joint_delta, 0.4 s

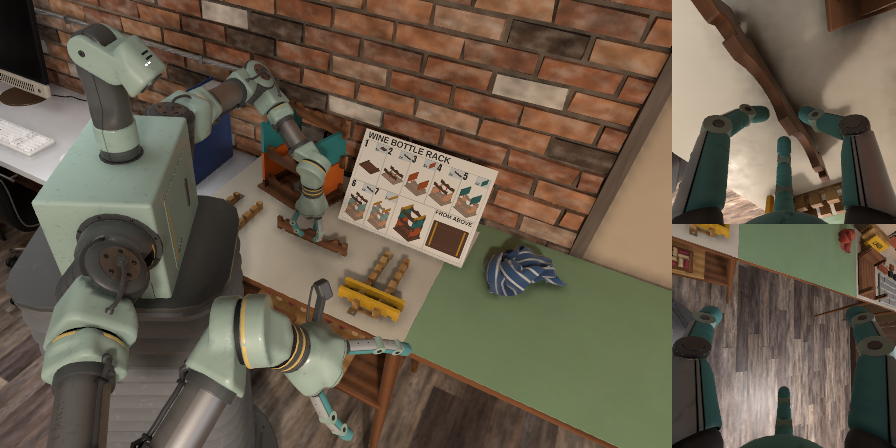R joints 52 82 -24 141 113 -92 137, 408 -307 397, 61 26 -75, 56 -81 18, 142, tips 0 -82 147, 71 41 147, -71 41 147. L joints 81 71 -121 112 -128 65 90, 354 407 40, 0 0 -100, 52 85 0, 39, tips 0 28 146, 24 -14 146, -24 -14 146. Torso joints 497. Base. Camera 323 -710 1020, 7 76 -64, 100 -4 6

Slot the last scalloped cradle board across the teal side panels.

L500500500500500500500477t500488500i490506500m511506500 B500500500
